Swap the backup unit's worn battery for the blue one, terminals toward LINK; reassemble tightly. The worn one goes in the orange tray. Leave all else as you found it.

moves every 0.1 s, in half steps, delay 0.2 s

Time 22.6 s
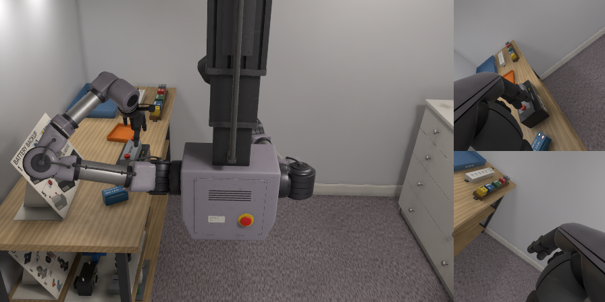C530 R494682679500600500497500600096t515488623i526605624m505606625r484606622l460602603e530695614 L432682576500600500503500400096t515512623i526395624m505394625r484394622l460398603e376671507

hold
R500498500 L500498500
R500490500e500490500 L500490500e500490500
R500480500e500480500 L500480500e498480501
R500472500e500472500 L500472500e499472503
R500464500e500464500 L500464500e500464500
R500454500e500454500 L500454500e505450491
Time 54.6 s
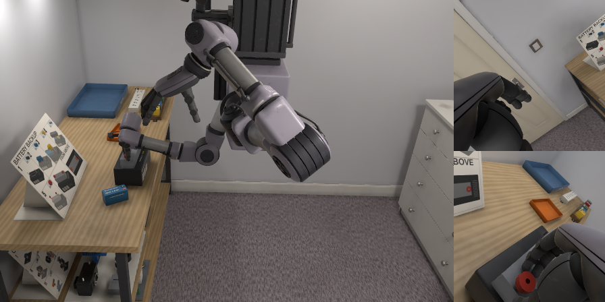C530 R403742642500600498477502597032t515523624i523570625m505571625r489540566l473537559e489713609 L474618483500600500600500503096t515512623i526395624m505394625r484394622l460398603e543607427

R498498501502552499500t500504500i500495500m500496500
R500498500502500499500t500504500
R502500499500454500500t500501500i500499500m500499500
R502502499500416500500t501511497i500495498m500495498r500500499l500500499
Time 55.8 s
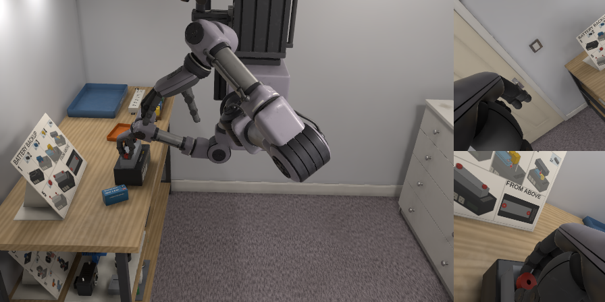C530 R402741642501600500409501541016t516532624i522563625m505562624r489540560l473537555e500716620 L474618483500600500600500503096t515512623i526395624m505394625r484394622l460398603e543607427

R499500503498386501500t500518493i499490496m500491496l500501498
R499500503498386501500t500517494i499491497m500492497r500501498
R499498503497388499500t500517494r500501499l500501499
R500498504497388499500t501522492i499490497m500491496r500501499l500501499
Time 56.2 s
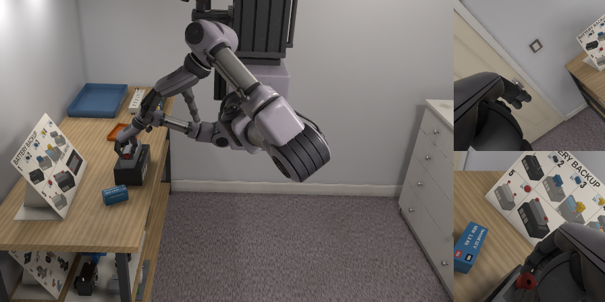C530 R402741642500600501407501462016t516531624i522562624m505562624r488541557l473538552e503712645 L474618483500600500600500503096t515512623i526395624m505394625r484394622l460398603e543607427

R499498503497388499500t501524491i499488496m500489495r500501499l500501499
R499498503497388499500t501526490i499486496m500487495
R498498501497396499500t500516495i499491498m500492497
R498498501497416499500t500502500i500498500m500498500
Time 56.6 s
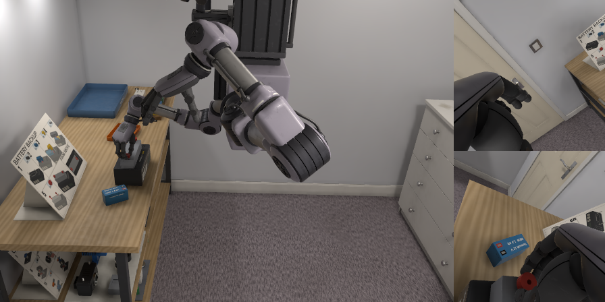C530 R403741643500600501463501407016t516532623i522563625m505563625r488543556l472540551e490704656 L474618483500600500600500503096t515512623i526395624m505394625r484394622l460398603e543607427

R498498501499450498500t500499500i500501500m500501500r500500501
R498498501502500499500
R500500500502548499500t500500499i500501499m500501499
R501500502500584500500t500499499i500501499m500501499
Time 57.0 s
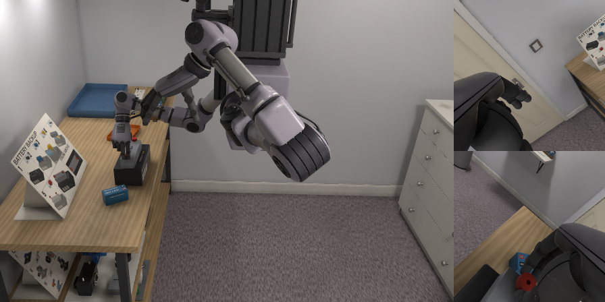C530 R402741643500600500511500401020t516529624i522564625m505564625r488543556l472540551e474700651 L474618483500600500600500503096t515512623i526395624m505394625r484394622l460398603e543607427

R501500502500604500500t500496500i500504500m500504500
R503500501500610500500t500494500i501506500m500507500r500498504l500499504
R501500497498610501500t499495501i501506500m500506501r500498506l501498505
R501500497499610503500i500503501r500498507l501498506
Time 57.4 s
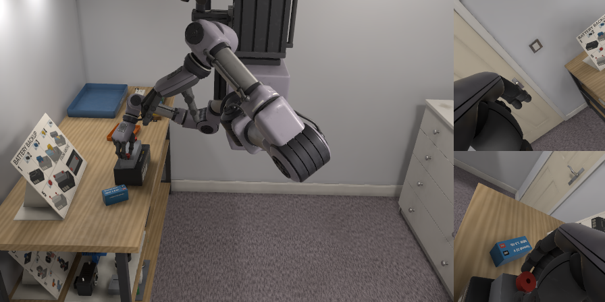C530 R402741643501600501451502413025t516527623i522568625m505567625r488543557l472540551e488704656 L474618483500600500600500503096t515512623i526395624m505394625r484394622l460398603e543607427

R499500498499612503500t499498501r500499505l500499505
R501500497501614502500i500499500
R501500497503612501500r500500502
R499500498502612499500l500500501
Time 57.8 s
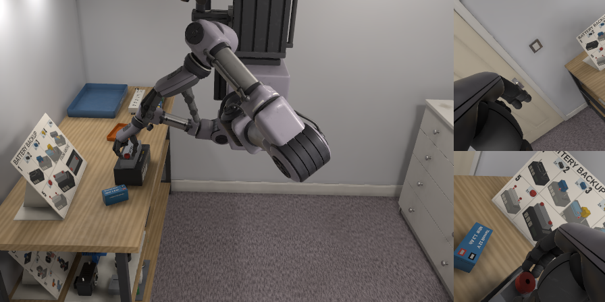C530 R402741643501600499404500474035t515522624i523572626m505571625r489540564l473537558e502711649 L474618483500600500600500503096t515512623i526395624m505394625r484394622l460398603e543607427

R500502500502612499500
R499500498502612499500
R500500496502614499500
R497500497504614498500
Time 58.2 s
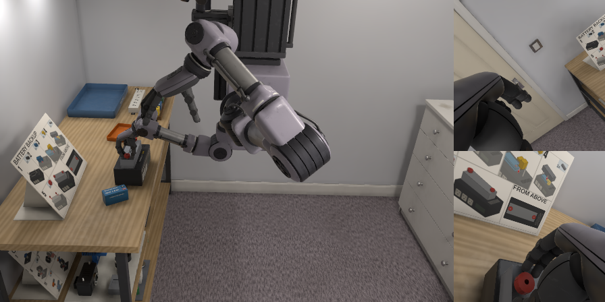C530 R403741643500600499414501550035t515522625i523571625m505571625r489540566l473537559e502716624 L474618483500600500600500503096t515512623i526395624m505394625r484394622l460398603e543607427

R497500499504612498500t500504500i500498500m500497500
R497500499502612499500t500506500i500495500m500495500
R500498500502606499500t500506500m500495500
R500498500501586497500t500505500i500495500m500495500
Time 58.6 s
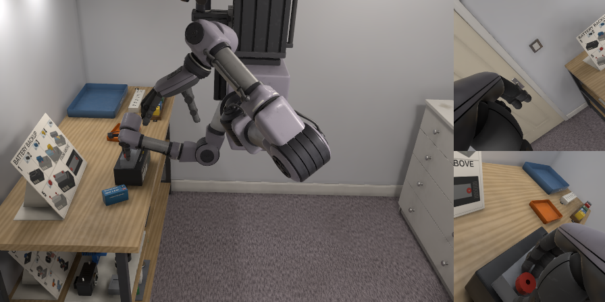C530 R402741642499600499477501597031t515524625i523570625m505570625r489540566l473537559e489713609 L474618483500600500600500503096t515512623i526395624m505394625r484394622l460398603e543607427

R500498500501560497500t500505500i500495500m500495500
R500498500501530497500t501503499i500499500m500499500
Rt502514495i500494498m500495497r500500498l500500499
Rt503525490i499489496m500490495r500500497l500500497
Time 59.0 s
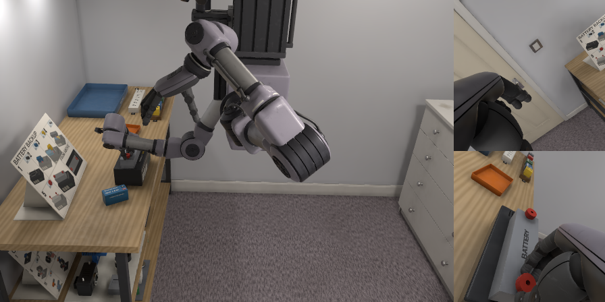C530 R402741642499600500530500595020t514529625i522564626m505563625r489540566l473537559e475707608 L474618483500600500600500503096t515512623i526395624m505394625r484394622l460398603e543607427

Rt504530487i499486495m500488494r500500497
R499498503500492500500t504531487i499484494m500488495r500500497l500500497
R499498503500470500500t504532486i499483494m500488495r500500497l500500498
R501498502500444500500t505531487r500500497l500500498
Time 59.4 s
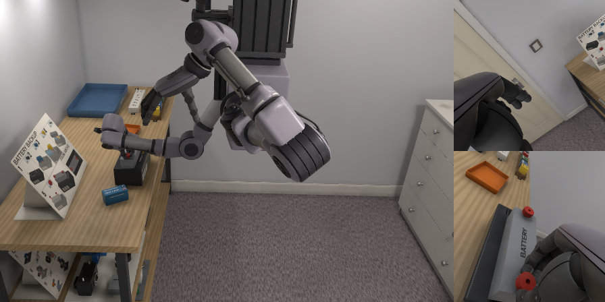C530 R402741642500600500531500595015t514532623i522564625m505561623r489540563l473537557e474707608 L474618483500600500600500503096t515512623i526395624m505394625r484394622l460398603e543607427

R501500502500416500500t505528488i499485495m500490495r500500497l500500498
R501500502500396500500t505525490i499487496m500491496r500501497l500501498
R501500502500388500500t504521492i499489497m500493497l500501498
R501498502501388502500t503519494i499490497m500494498r500501498l500501498
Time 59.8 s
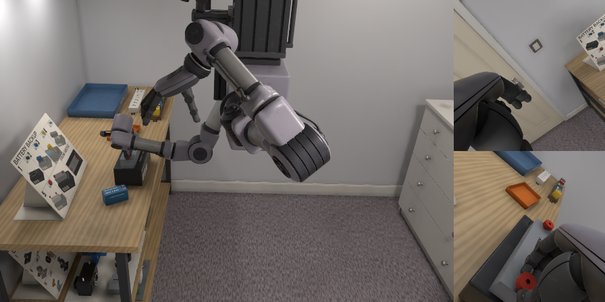C530 R402741642501600499485501599015t514532624i522564625m505560624r489540559l473537554e483711608 L474618483500600500600500503096t515512623i526395624m505394625r484394622l460398603e543607427

R501498502501388502500t503518494m500495498r500501498
R499500503499388503500t502516495i499490497r500501499l500501499
R499500503498386501500t502515495i499491497m500496498r500501499
R500498500498390501500t502516494l500501499
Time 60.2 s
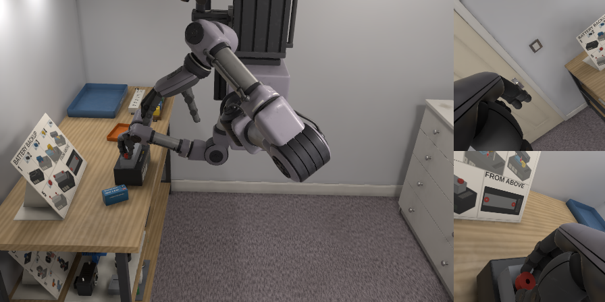C530 R403741642501600500418500558016t515532624i522564625m505561624r488542556l473539552e498716615 L474618483500600500600500503096t515512623i526395624m505394625r484394622l460398603e543607427

R500500500498388501500t502519494i499490497m500495498
R500500500498388501500t502522492i499488496m500493497
R500498500497388499500t503526490i499485495m500490496
R500500500497388499500
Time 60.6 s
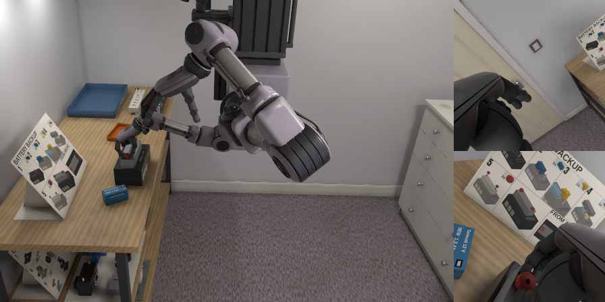C530 R403741643500600501402501482016t515532624i522564625m505561624r488543556l472540551e504714639 L474618483500600500600500503096t515512623i526395624m505394625r484394622l460398603e543607427

R500500500497386499500t504525490
R500500500497388499500t504524491i499486495m500491496
R500498500497388499500t504522492i499487496
R500498500497396499500t502514496i499492498m500495498
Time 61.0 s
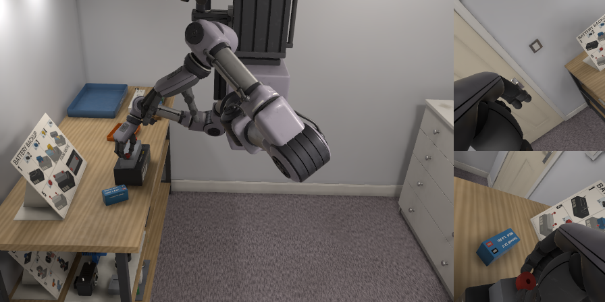C530 R402741643500600502445501416015t514532624i522564625m505561624r488543556l472540551e495706656 L474618483500600500600500503096t515512623i526395624m505394625r484394622l460398603e543607427

R502498499499414498500t500502500i500499500m500499500
R502498499499450498500t499500500i500501500m500501500
R502500499499500498500t500500499
R503500501502548499500t500500499m500501499
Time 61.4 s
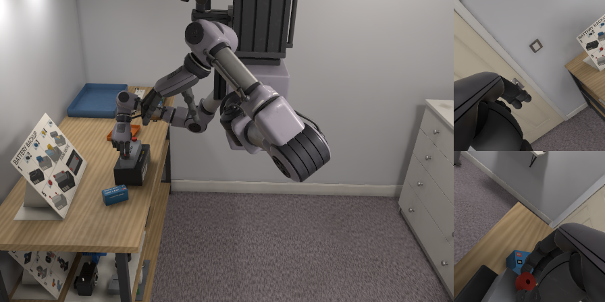C530 R402741643499600500509500400018t514531624i522565625m505562624r488543556l472540551e476700652 L474618483500600500600500503096t515512623i526395624m505394625r484394622l460398603e543607427

R503502501502584499500i500501500m500501500
R501500502500604500500t501497500i500504500m500503500
R502500499498614501500t501492500i501507500m500507500r500498504l500499503
R501500497499614503500m500508500r500499505l500499504
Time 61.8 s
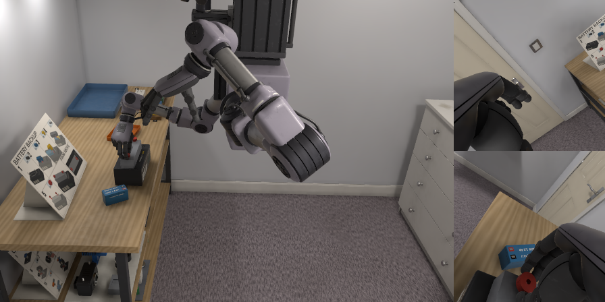C530 R402741643501600501471501404021t513529624i522566625m505565624r488543556l472540551e482702654 L474618483500600500600500503096t515512623i526395624m505394625r484394622l460398603e543607427

R501500497499612503500t501496501m500505501r500499505l500499505
R499498498499614503500i500500501m500501501r500499506l500499505
R499498498501614502500i500499500r500499505l500499504
R498498496501614502500l500499503
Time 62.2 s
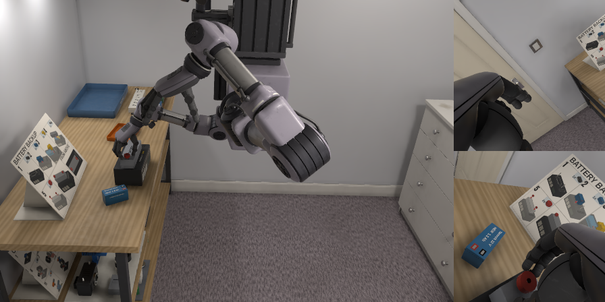C530 R403741643501600500411501454036t514522624i523573625m505572625r489541561l473539555e500709653 L474618483500600500600500503096t515512623i526395624m505394625r484394622l460398603e543607427

R499498498503612501500r500500502
R499498498503612501500
R499498498503614501500
R499500498503614501500
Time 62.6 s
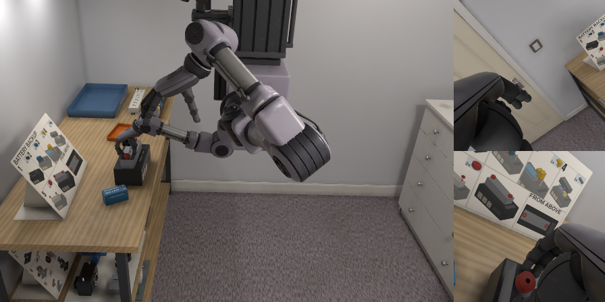C530 R403741643501600499405501532034t515522625i523572625m505571625r489540566l473537559e503716630 L474618483500600500600500503096t515512623i526395624m505394625r484394622l460398603e543607427

R497498499504614500500
R497498499504612498500t500504500i500498500m500497500
R497496497502612499500t500506500i499494500m500495500
R497496499503604501500t500506500m500495500
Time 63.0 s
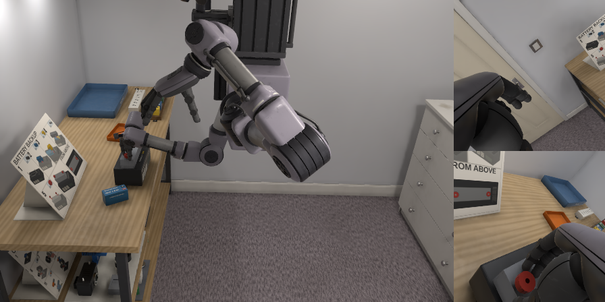C530 R403741642500600499458501591034t515523625i523572625m505571625r489540566l473537559e493715611 L474618483500600500600500503096t515512623i526395624m505394625r484394622l460398603e543607427

R498498501503586501500t500506500i500495500m500495500
R499498503502550499500i500495500m500495500
R499498503501500497500t501507498i500497499m500497499
R500500500500452500500t503520493i499492497m500493496r500500497l500501498
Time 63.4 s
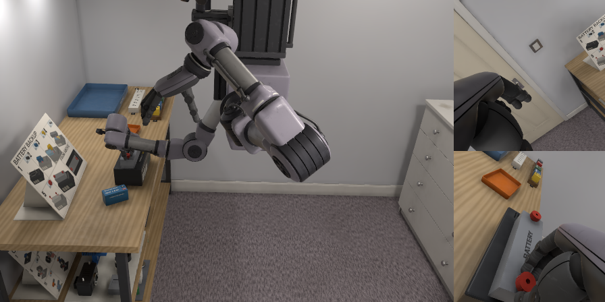C530 R402741642499600499524501597021t515529625i522565625m505565625r489540566l473537559e478708608 L474618483500600500600500503096t515512623i526395624m505394625r484394622l460398603e543607427

R500500500500418500500t504529488i499488495m500489494l500500497
R501498502500398500500i499487496r500500497
R499498503501390502500t503529487i499484495m500489495r500500497l500500498
R499498503501388502500t503530487m500488495l500500498
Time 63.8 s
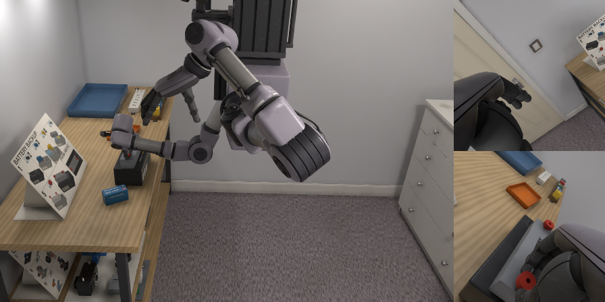C530 R403741642501600499485501599016t515532624i522564625m505562624r489540563l473538557e483711608 L474618483500600500600500503096t515512623i526395624m505394625r484394622l460398603e543607427

R499498503499388503500t503529487m500489495r500500497l500500498
R499498503499388503500t503526489i499485495m500490496r500501497l500500498
R499498503499388503500t503523491i499487496m500492497l500501498
R498498501498388501500t502521492i499488496m500493497r500501497l500501498
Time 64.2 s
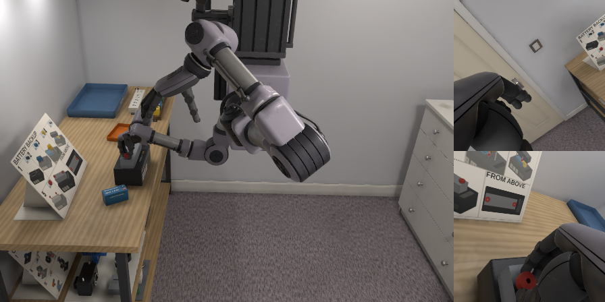C530 R403741642501600500418501558015t514533624i522564625m505562624r489540560l473538554e498716615 L474618483500600500600500503096t515512623i526395624m505394625r484394622l460398603e543607427

R498498501497388499500t502520493i499489497m500494498l500501498
R498498501497388499500t502518494i499490497r500501498
R498498501497388499500r500501499l500501499
R500498500497388499500t502517494i499491497m500495498r500501499
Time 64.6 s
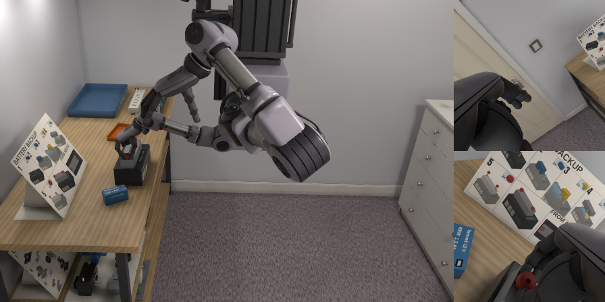C530 R403741643501600501402501481016t514532624i522564625m505562624r488542557l473539552e504714639 L474618483500600500600500503096t515512623i526395624m505394625r484394622l460398603e543607427

R500498500496390500500l500501499
R500498500497388499500t502518494i499490497m500494498
R500498500497388499500t502521492i499488496m500492497
R499498498497396499500t501513496i499493498m500495498
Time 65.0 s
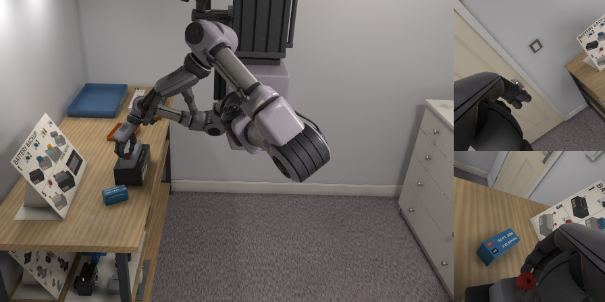C530 R402741643500600501445501416016t514532624i522564625m505562624r488543555l472540551e495706656 L474618483500600500600500503096t515512623i526395624m505394625r484394622l460398603e543607427

R499498498499416498500t500502500i500499500m500499500
R501498497499452498500t500499500i500501500m500501500
R502498499501502497500
R503500501502548499500t500500499i500501500m500502500
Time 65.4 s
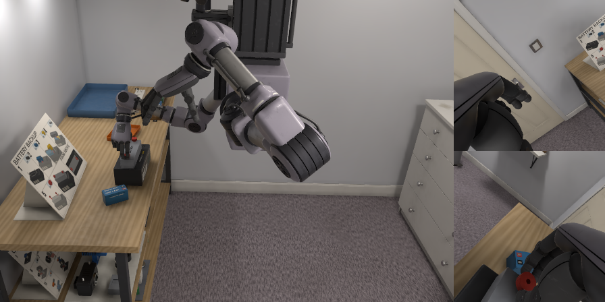C530 R402741643499600500509500400019t514530624i522565625m505562625r488543555l472540551e476700652 L474618483500600500600500503096t515512623i526395624m505394625r484394622l460398603e543607427

R501502502502584499500i500502500
R501502502500604500500t501497500i500504500m500504500
R502500499501614502500t501493500i501506500m500507500r500498504l500499504
R502500499501612502500i501506500m500506500r500497506l501498505
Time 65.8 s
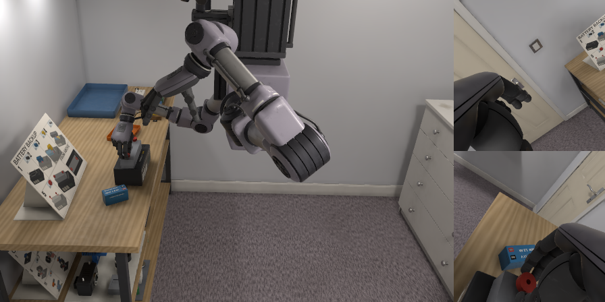C530 R402741643501600501470501404022t514529624i522567625m505565625r488543555l472540551e482702655 L474618483500600500600500503096t515512623i526395624m505394625r484394622l460398603e543607427

R501500497499614503500t501496500i500503500r500498508l501498506
R499500498499612503500i500500501l500499505
R499498498502614504500i500499500r500500504
R499498498503614503500i500499500l500500502
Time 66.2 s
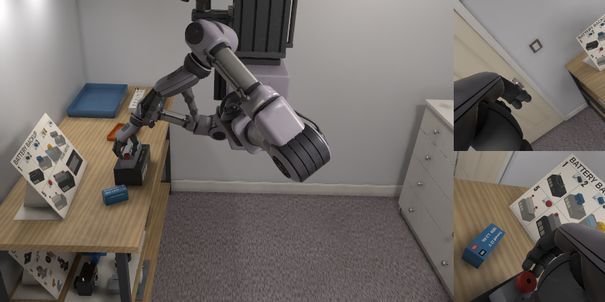C530 R403741643501600500411501454035t515522624i523572625m505571625r489540563l473538557e500709653 L474618483500600500600500503096t515512623i526395624m505394625r484394622l460398603e543607427

R500498500503614501500
R500498500503612501500r500500501
R498498501503612501500
R498500496503614501500
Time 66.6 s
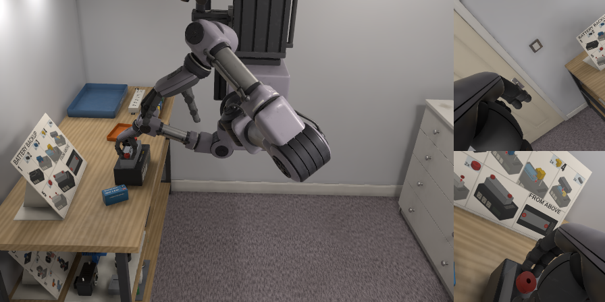C530 R403741643501600499405501532035t515522624i523571625m505571625r489540565l473538559e503716629 L474618483500600500600500503096t515512623i526395624m505394625r484394622l460398603e543607427

R497498499504612498500
R497498499504614498500t500502500i500498500m500498500
R498496501504614498500t500505500i500495500m500495500
R498496501504606500500t500508500m500492500
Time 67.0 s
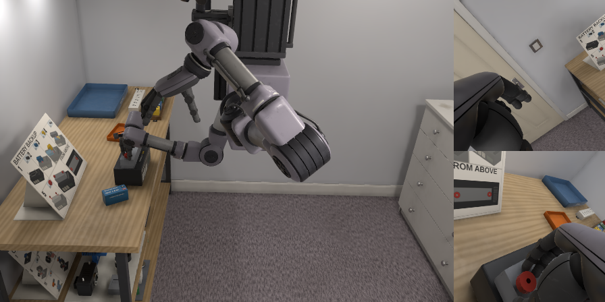C530 R403741642501600498458502591034t515522624i523571625m505571625r489540566l473538559e493715611 L474618483500600500600500503096t515512623i526395624m505394625r484394622l460398603e543607427

R498496501503586501500t500503500i500495500m500496500
R500498500502560499500t500503500i500495500m500496500
R501498502502530499500t500502500m500497500
Ri500501500
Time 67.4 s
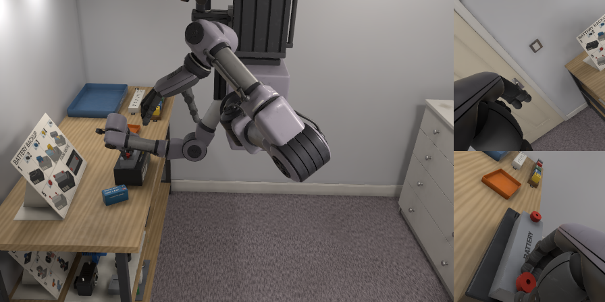C530 R402741642499600499524501597022t515528624i522566625m505565625r489540566l473538559e477708608 L474618483500600500600500503096t515512623i526395624m505394625r484394622l460398603e543607427

Ri500497500m500499500
Rt501515495i499491497m500494497r500500498l500500499
R500500500500492500500t502521493i499487496m500491496r500500497l500500497
R500500500500470500500t501515495i499491497m500494497r500500497
